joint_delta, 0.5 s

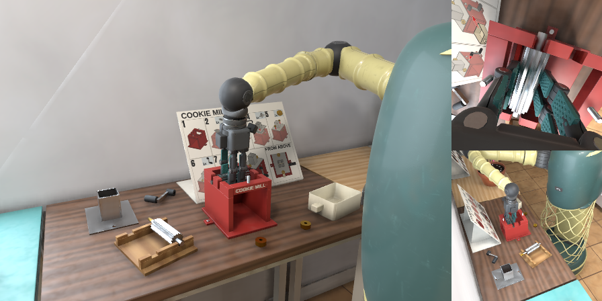R joints 107 49 74 130 91 83 -159, 573 -147 120, 8 -7 -99, -85 51 -10, 34. Torso joints 582. Base. Camera 116 598 469, 52 -80 -30, -84 -54 -1

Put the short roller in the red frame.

R499500499499499499499515 B500500500
